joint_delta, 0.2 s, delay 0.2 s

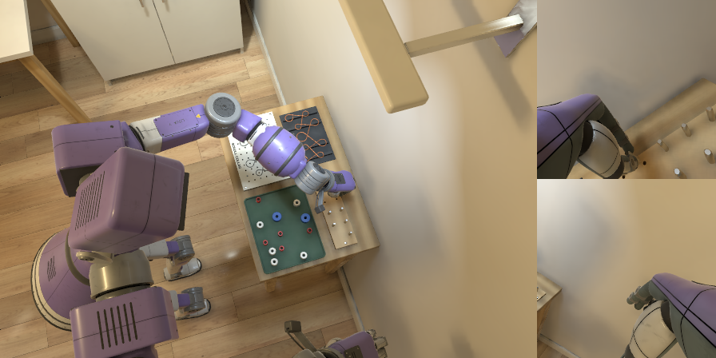R joints 21 117 20 111 102 -61 32, 473 -339 402, 0 0 -100, 100 0 0, 96, tips 15 -12 123, 21 106 124, 4 106 125, -13 107 122. L joints 98 20 -92 72 41 -59 68, 648 50 60, 1 0 -100, -100 -1 -1, 0, tips 15 -37 124, 17 -55 125, 6 -43 70, -10 -40 62. Torso joints 433. Base. Camera 333 -258 1298, 9 32 -94, 96 -27 0

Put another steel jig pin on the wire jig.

R501500500500501499499500 L522645499686503462521501t501489497i502511496m500500495r500499495
